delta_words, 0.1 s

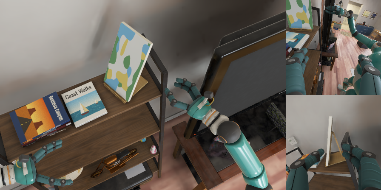R 104 833 475, -72 -1 70, 66 31 68, 46, tips 0 -32 146, 12 31 147, -12 31 147. L -271 915 235, 88 34 33, 39 -15 -91, 126, tips 0 75 145, 12 -74 147, -12 -74 147. Camera 2235, 0 88 47, 100 0 0

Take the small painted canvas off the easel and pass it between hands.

R left 24 up 31 away 28 tipnear 1 cw 1 tipleft 5 open 2t500499500i500501500m500501500 L right 0
